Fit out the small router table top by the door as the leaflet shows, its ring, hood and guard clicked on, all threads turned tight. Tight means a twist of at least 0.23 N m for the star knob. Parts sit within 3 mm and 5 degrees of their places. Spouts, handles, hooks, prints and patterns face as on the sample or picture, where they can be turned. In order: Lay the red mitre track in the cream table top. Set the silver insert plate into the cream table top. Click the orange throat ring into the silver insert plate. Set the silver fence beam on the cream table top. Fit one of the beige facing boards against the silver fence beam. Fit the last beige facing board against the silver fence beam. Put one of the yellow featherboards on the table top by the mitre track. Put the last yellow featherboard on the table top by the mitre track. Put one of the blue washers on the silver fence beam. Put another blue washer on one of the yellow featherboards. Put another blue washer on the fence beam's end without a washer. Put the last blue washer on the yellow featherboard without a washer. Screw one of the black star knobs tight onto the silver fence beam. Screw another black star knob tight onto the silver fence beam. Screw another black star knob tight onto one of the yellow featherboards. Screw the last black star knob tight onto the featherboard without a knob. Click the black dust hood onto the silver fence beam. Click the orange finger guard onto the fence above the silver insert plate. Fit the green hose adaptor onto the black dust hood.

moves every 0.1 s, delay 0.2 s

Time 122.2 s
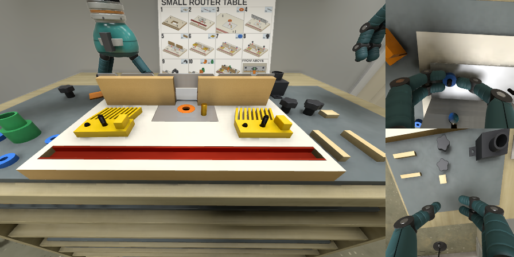C537 R591510321500600500509500600034t500474645i512525646m488525647e630453257 L457535335497600502600503499018t500520629i512485631m488485630e399473289 E500538

Li500494500
hold
hold
Lm500499500
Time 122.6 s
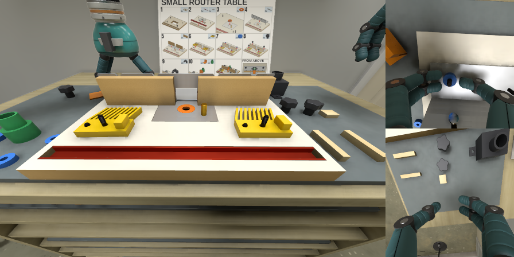C537 R591510321500600500509500600034t500474645i512525646m488525647e630453257 L457535335497600502600503499029t500524629i512478631m488478630e399473289 E500538

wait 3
L500493500
L500485499
L499471498500501500500
L498460496500503500500
